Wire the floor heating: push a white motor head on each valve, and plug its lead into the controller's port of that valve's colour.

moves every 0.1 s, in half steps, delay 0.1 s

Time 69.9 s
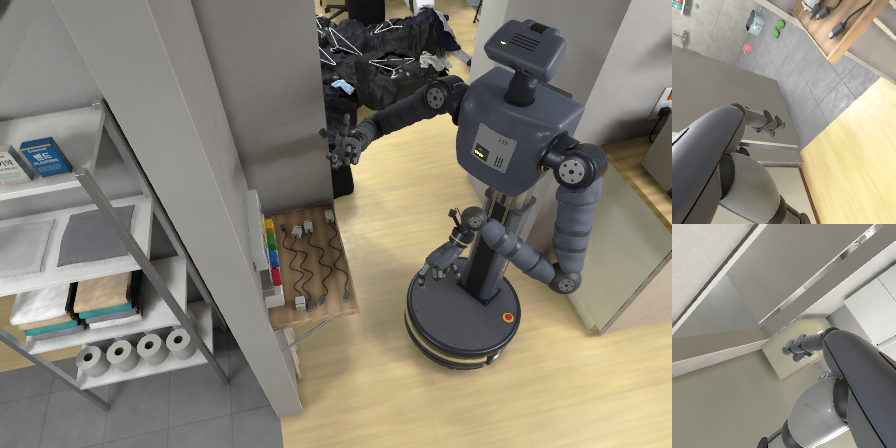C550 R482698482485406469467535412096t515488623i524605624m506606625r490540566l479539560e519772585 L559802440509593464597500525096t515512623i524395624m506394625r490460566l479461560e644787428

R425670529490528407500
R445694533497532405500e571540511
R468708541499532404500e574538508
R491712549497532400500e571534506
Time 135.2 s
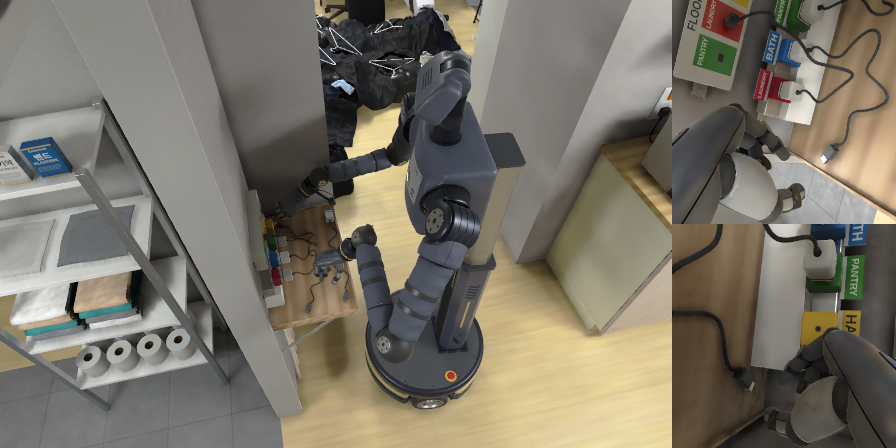C550 R424830535442575532452501412014t515526624i515568625m506543574r490540566l478539559e537790566 L472805446485593466592500460015t515474624i515432625m507456574r490460566l478461560e518772374

R485514484496496499500e492514455
R494508491e498508476
hold
R500500500
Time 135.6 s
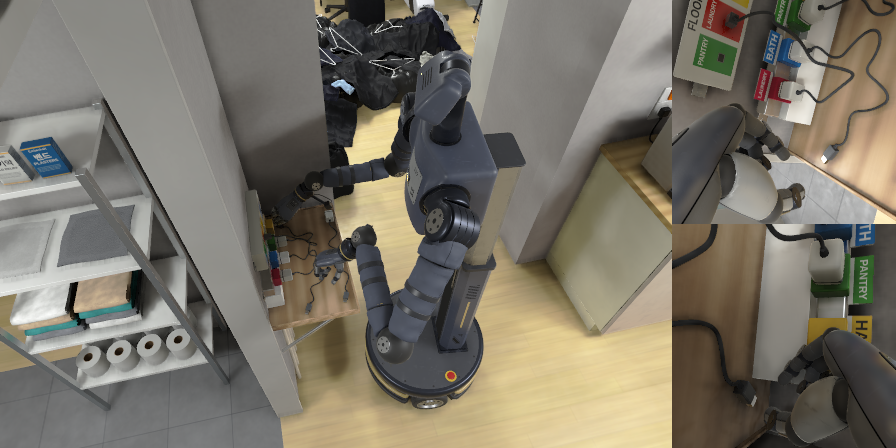C550 R422832533442576530453499411014t515526624i515568625m506543574r490540566l478539559e536793559 L472805446485593466592500460015t515474624i515432625m507456574r490460566l478461560e518772374

hold
R500500500
R500504500
R500512500
R500520500502498502500
R500530500502496502500
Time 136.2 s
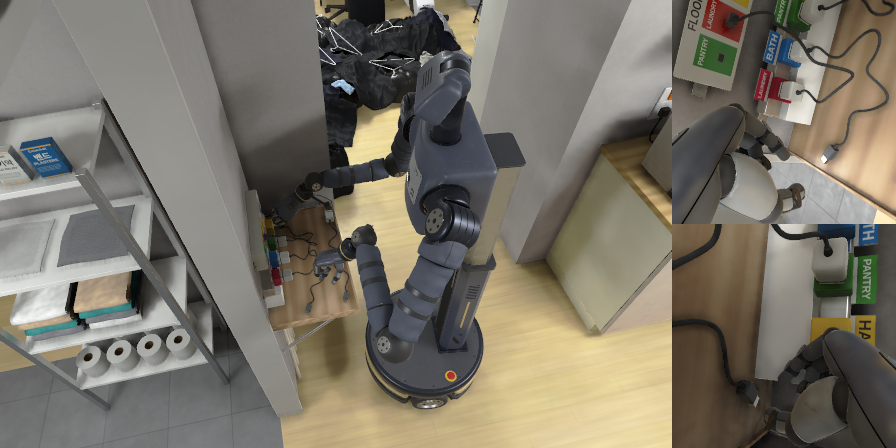C550 R422834533442576530454500411014t515526624i515568625m506543574r490540566l478539559e536792559 L472805446485593466592500460015t515474624i515432625m507456574r490460566l478461560e518772374

R500536502
R500532502500498500500
R500524500
R500516500
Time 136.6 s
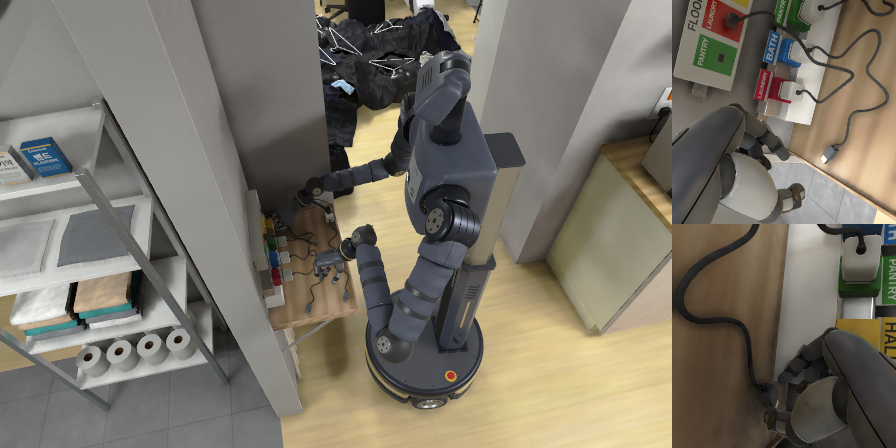C550 R422841533441575529455500410014t515526624i515568625m506543574r490540566l478539559e535792560 L472805446485593466592500460015t515474624i515432625m507456574r490460566l478461560e518772374

R500508498
R500504500
Ri500500501
Rt502500500
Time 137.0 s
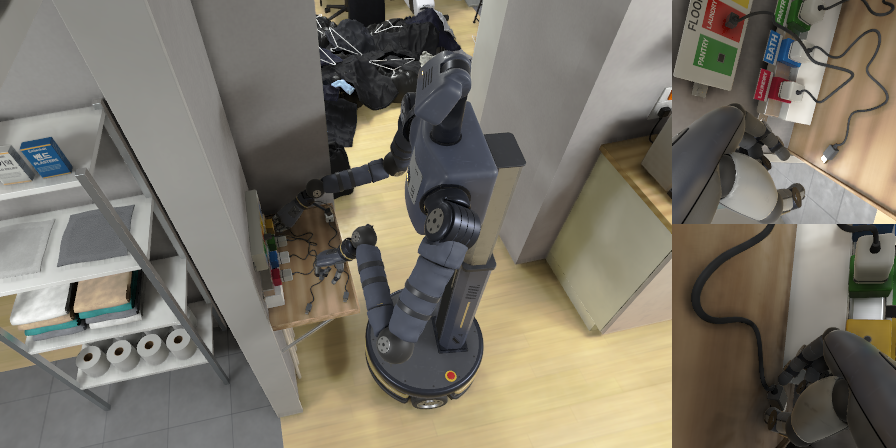C550 R422842533441575529456500410014t514526624i515567626m506543574r490540566l478539559e535792560 L472805446485593466592500460015t515474624i515432625m507456574r490460566l478461560e518772374

hold
Rt501506500i500495500
hold
Ri501494500
Rt501506500i501493500
Ri501493500
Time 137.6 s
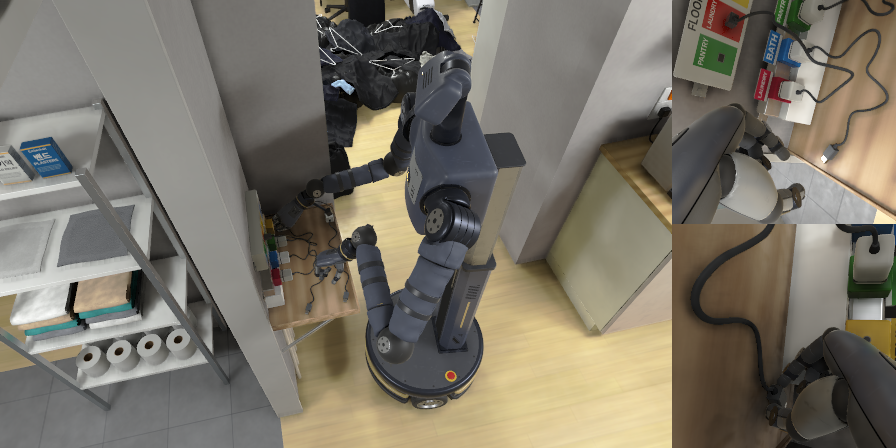C550 R422842533441575529456500410007t515531625i515564626m506543574r490540566l478539559e535792560 L472805446485593466592500460015t515474624i515432625m507456574r490460566l478461560e518772374

Rt500505500i501492499
Rt501506498i502491497
Rt502513495i503484494m500500497r500500497l501500498
Rt502520492i504478491
